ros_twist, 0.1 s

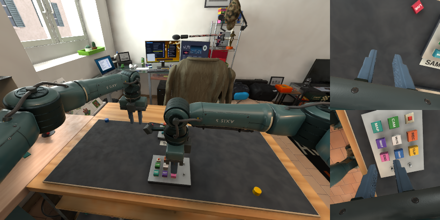R 403 -19 97, 0 0 -100, 100 -7 0, 30. L 626 156 106, 0 0 -100, -7 -100 0, 30. Base. Camera 119 3 491, 84 3 -53, 3 -100 0

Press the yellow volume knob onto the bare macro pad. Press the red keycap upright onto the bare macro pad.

right_twist: {linear: {x: 0.000, y: 0.000, z: 0.000}, angular: {x: 0.00, y: 0.00, z: 0.00}}
right_gripper: {position: 0.030}
left_twist: {linear: {x: 0.000, y: 0.000, z: 0.000}, angular: {x: 0.00, y: 0.00, z: 0.00}}
left_gripper: {position: 0.030}
cmd_vel: {linear: {x: -0.001, y: 0.009}, angular: {z: -0.03}}
